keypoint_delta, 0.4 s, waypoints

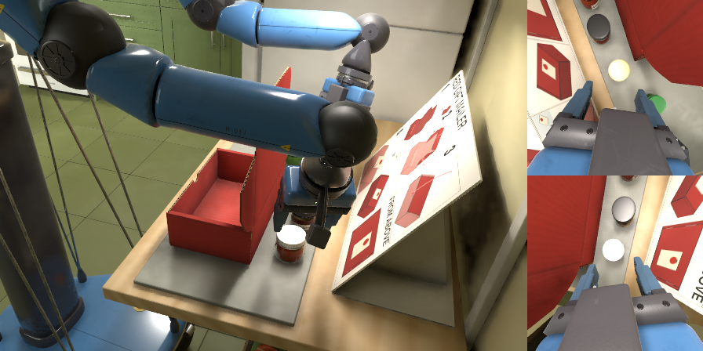R 80 434 523, -10 91 39, 99 7 9, 66. L 155 429 774, -26 92 -29, -69 3 73, 78. Base. Camera 547, 2 56 83, 100 -4 0

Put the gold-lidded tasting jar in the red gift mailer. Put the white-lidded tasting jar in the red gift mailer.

R482574536518510498519497495 L467581467494497505494504505 B500500500
